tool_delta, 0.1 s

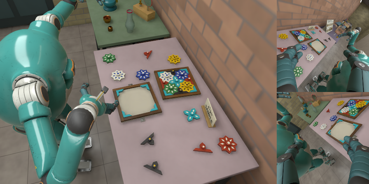R -137 627 496, 7 56 83, 82 44 -37, 112, tips 0 -65 146, 12 64 147, -12 64 147. L -222 515 998, 57 40 -72, -59 -41 -69, 112, tips 0 65 146, 12 -64 147, -12 -64 147. Camera 1742, 1 77 63, 100 -1 0

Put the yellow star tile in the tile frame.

R506519516495495507485t500507500i500490500m500490500 L506467531496498498485t500493500i500511500m500511500
